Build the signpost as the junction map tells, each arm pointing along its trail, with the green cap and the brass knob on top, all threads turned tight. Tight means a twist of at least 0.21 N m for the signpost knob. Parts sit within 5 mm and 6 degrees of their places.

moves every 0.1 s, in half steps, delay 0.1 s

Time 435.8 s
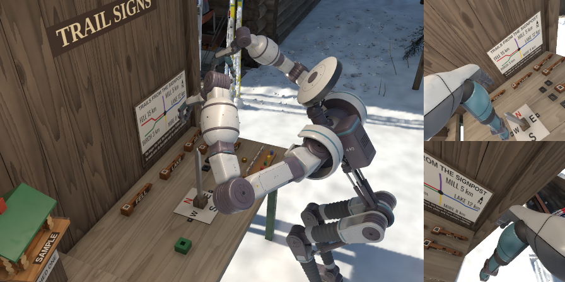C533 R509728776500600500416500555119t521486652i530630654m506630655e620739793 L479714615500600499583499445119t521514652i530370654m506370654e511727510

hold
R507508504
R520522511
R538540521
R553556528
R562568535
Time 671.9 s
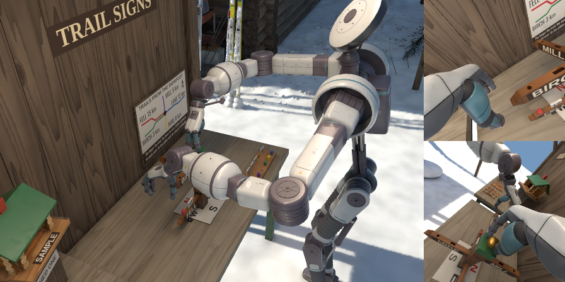C533 R475742611499600498457498410002t506542654i540574655m509555587e559692721 L441761556500600499590500456074t521489653i530395654m506395655e551698470

Rt512507498i492490495
Rt513508497i492490495
Rt513509497i492490495
Rt513510497i492489496
Rt512511497i493488496
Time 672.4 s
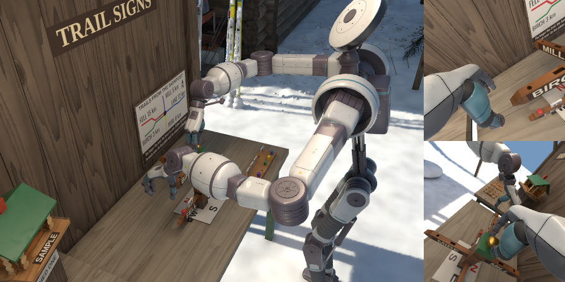C533 R475742611499600498457498410010t516536653i530579655m509555587e559692721 L441762556500600499590500456074t521489653i530395654m506395655e551698470

Rt510512496
Rt504499500i497500500
Rt502496500i499503500
Rt501495500i500505500
Rt496497499i504503499
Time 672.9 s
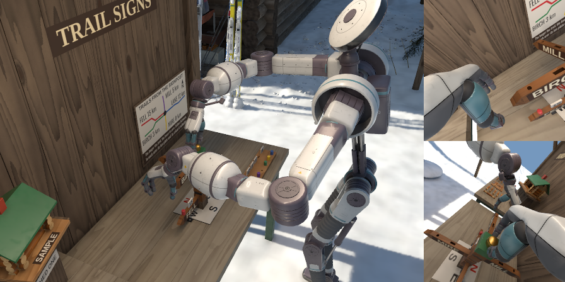C533 R475742611499600498457498410018t522531653i524583655m509555587e559692721 L441761556500600499590500456074t521489653i530395654m506395655e551698470

Rt489501500i511499500
Rt483507500i516494500
Rt483510500i515491500
Rt491510499i508491499
Rt501511499i499489498
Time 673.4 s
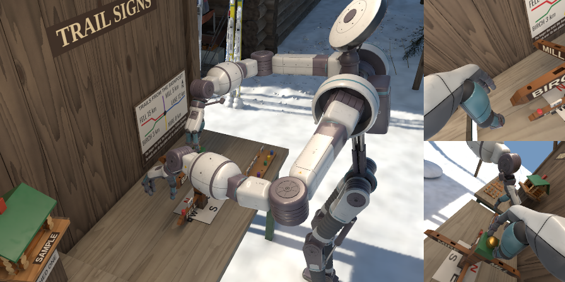C533 R475742611499600498457498410006t502538653i543575654m509555587e559692721 L441762556500600499590500456074t521489653i530395654m506395655e551698470

Rt509513499i493487497
Rt510512499i492487497
Rt511506500i494490497
Rt512506500i494491497
Rt513506499i493492496
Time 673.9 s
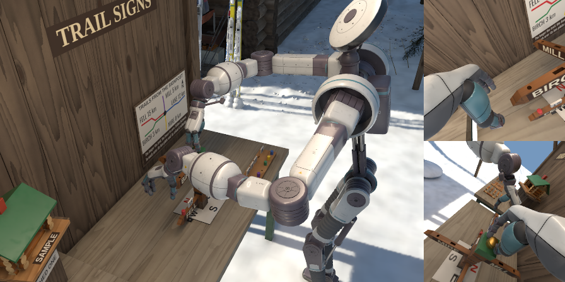C533 R475742611499600498457498410002t507542653i539574655m509555587e559692721 L441761556500600499590500456074t521489653i530395654m506395655e551698470

Rt513506498i492491495
Rt514507497i492491495
Rt514508497i492490496
Rt514510497i493489496
Rt512512497i494488496
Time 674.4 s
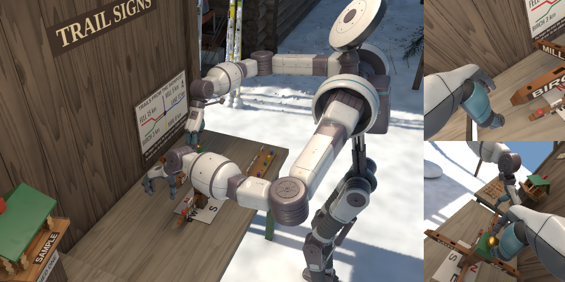C533 R475742611499600498457498410011t516535653i529578655m509555587e559692721 L441762556500600499590500456074t521489653i530395654m506395655e551698470

Rt510513497
Rt504498500i498502500
Rt502495500i500505500
Rt499496500i502504500
Rt492499500i508501500
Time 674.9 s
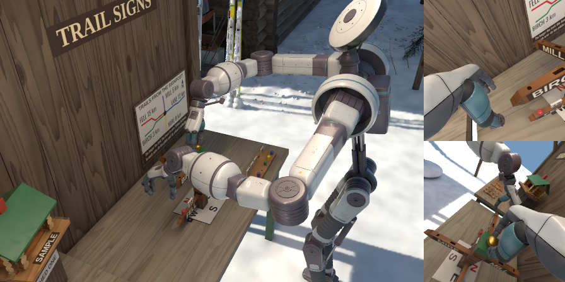C533 R475742611499600498457498410019t521530653i525584655m509555587e559692721 L441761556500600499590500456074t521489653i530395654m506395655e551698470

Rt485504500i514496500
Rt482509500i516492500
Rt488510500i511491500
Rt498511499i503490499
Rt507512499i496488498
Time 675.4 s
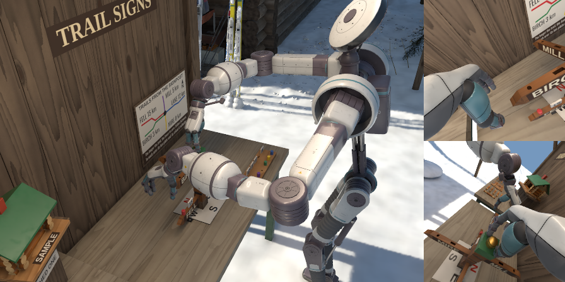C533 R475742611499600498457498410004t503540654i543574655m509555587e559692721 L441762556500600499590500456074t521489653i530395654m506395655e551698470

Rt510513498i492487496
Rt511507500i493490497
hold
Rt512506499i493491496
Rt513506498i492491496
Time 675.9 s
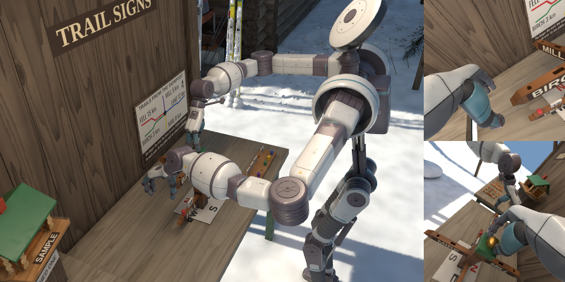C533 R475742611499600498457498410003t506542653i539574655m509555587e559692721 L441761556500600499590500456074t521489653i530395654m506395655e551698470

Rt514507498i491491496
Rt515508497i492490495
Rt514510497i493489496
Rt513511497i494488496
Ri496488496
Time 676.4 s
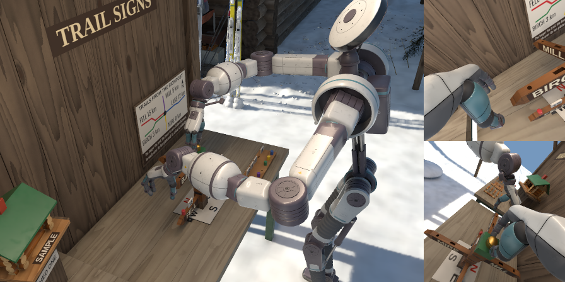C533 R475742611499600498457498410012t519535653i525579655m509555587e559692721 L441762556500600499590500456074t521489653i530395654m506395655e551698470

Rt504498500i497501500
Rt502495500i499504500
Ri501504500
Rt496498499i506502499
Rt488502500i513498500
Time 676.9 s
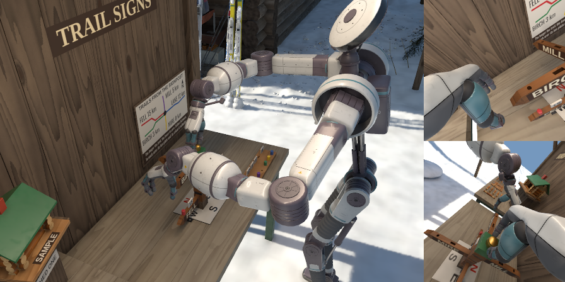C533 R475742611499600498457498410018t521531653i525583655m509555587e559692721 L442761556500600499590500456074t521489653i530395654m506395655e551698470

Rt482507500i516493500
Rt484509500i514491500
Rt493510499i506491499
Rt504512499i498489498
Rt510513499i493487497
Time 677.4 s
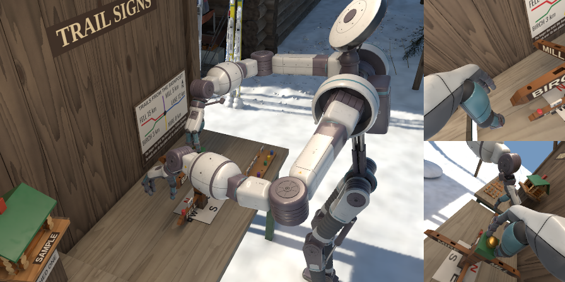C533 R475742611499600498457498410002t504542653i542573654m509555587e559692721 L441762556500600499590500456074t521489653i530395654m506395655e551698470

Rt512508500i493489497
Ri493490497
Rt511506499i493491496
Rt512507499i492491496
Rt513507498i492491496
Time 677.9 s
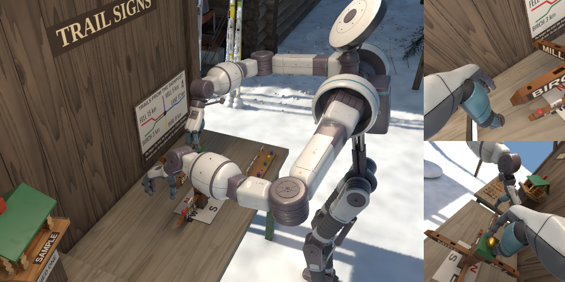C533 R475742611499600498457498410005t508540653i537575655m509555587e559692721 L441762556500600499590500456074t521489653i530395654m506395655e551698470

Rt514508497i492490495
Rt514509497i493489496
Rt513511497i493488496
Ri495488496
Rt504499499i495500499
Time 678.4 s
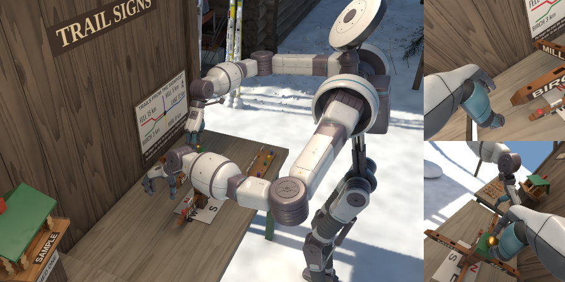C533 R475742611499600498457498410012t520535654i525579655m509555587e559692721 L441762556500600499590500456074t521489653i530395654m506395655e551698470

Rt502497499i498503499
Rt501495500i499504500
Rt498497500i503503500
Rt491500500i510500500
Rt484505500i516495500
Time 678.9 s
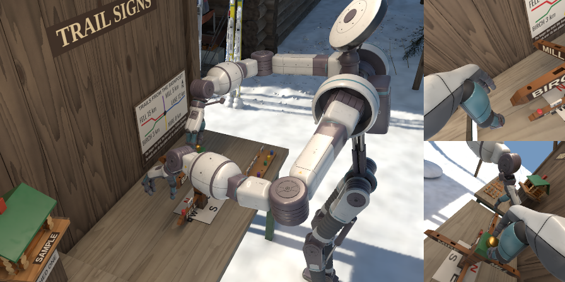C533 R475742611499600498457498410019t518530653i527584654m509555587e559692721 L441761556500600499590500456074t521489653i530395654m506395655e551698470

Rt483509500i516491500
Rt490510500i510491500
Rt500511500i501490499
Rt508513499i494488497
Rt510513498i492487496
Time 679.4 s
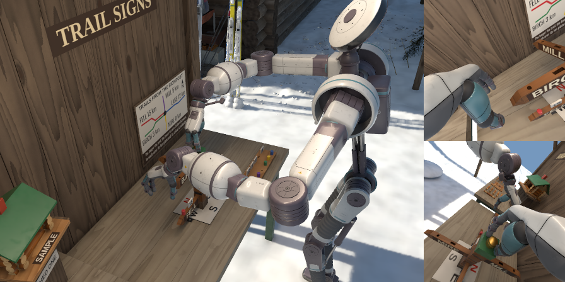C533 R475742611499600498457498410000t505543653i541573655m509555587e559692721 L441761556500600499590500456074t521489653i530395654m506395655e551698470

Rt510507499i493490497
Rt511506500i494491497
Rt512506499i493491496
Rt513506498i493491496
Rt514507498i492491496
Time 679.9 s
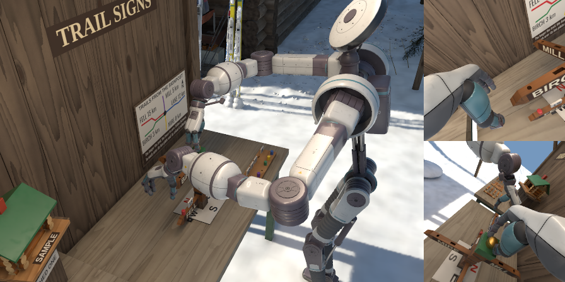C533 R475742611499600498457498410007t510539653i535576655m509555587e559692721 L441762556500600499590500456074t521489653i530395654m506395655e551698470

Rt514509497i492490496
Rt513510497i492489496
Rt512512496i494488496
Rt510513496
Rt504498500i498502500
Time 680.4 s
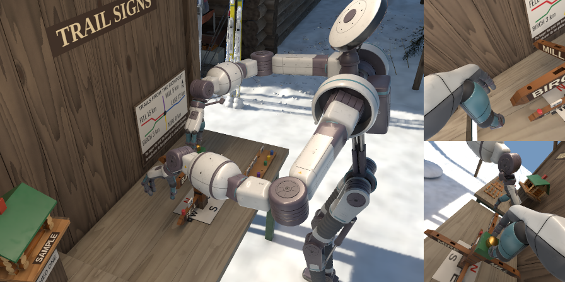C533 R475742611499600498457498410013t520534653i525579655m509555587e559692721 L441762556500600499590500456074t521489653i530395654m506395655e551698470

Rt502496500i499505500
Rt500496500i501505500
Rt493499500i506502500
Rt486503500i513497500
Rt482508500i516492500
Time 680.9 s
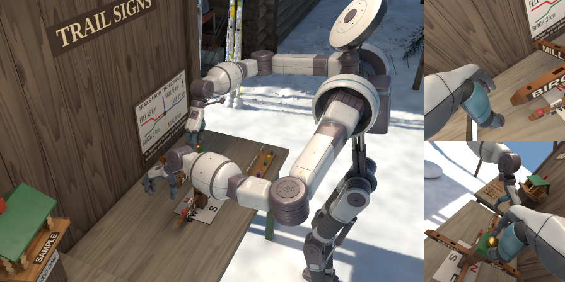C533 R475742611499600498457498410016t512532654i533582655m509555587e559692721 L442761556500600499590500456074t521489653i530395654m506395655e551698470

Rt486510499i513490499
Rt496511500i505490499
Rt505512499i497489497
Rt510513499i492487497
Rt511507500i493490497
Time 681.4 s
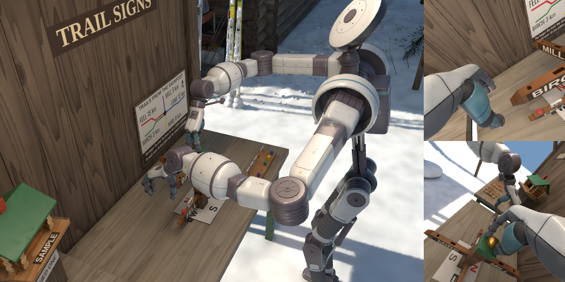C533 R475742611499600498457498410000t505543653i540572655m509555587e559692721 L441761556500600499590500456074t521489653i530395654m506395655e551698470

Rt511506500
Rt512506499i494491496
Rt513506498i493491496
Rt513507498i491491496
Rt514508497i491491496
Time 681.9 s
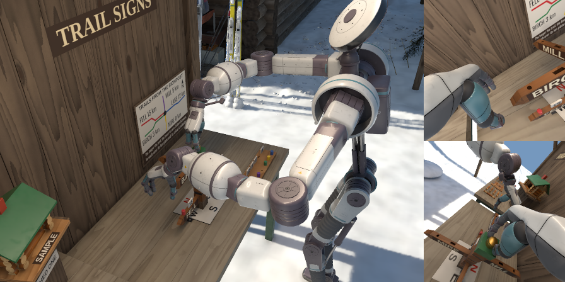C533 R475742611499600498457498410008t511538653i534577655m509555587e559692721 L441762556500600499590500456074t521489653i530395654m506395655e551698470

Rt514510497i492490496
Rt514511497i494489496
Ri496488496
Rt505499500i496501500
Rt502496500i498504500
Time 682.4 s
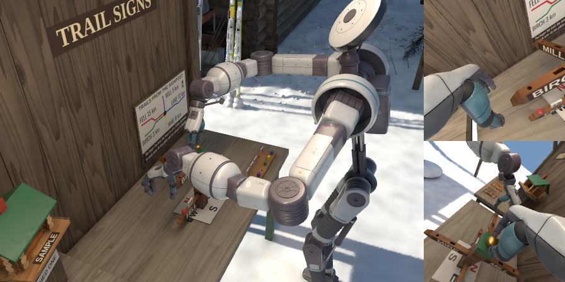C533 R475742611499600498457498410014t520534654i524580655m509555587e559692721 L441762556500600499590500456074t521489653i530395654m506395655e551698470

Rt501495500i499505500
Rt497497499i504503499
Rt489501500i511499500
Rt483506500i516494500
Rt484510500i516491500
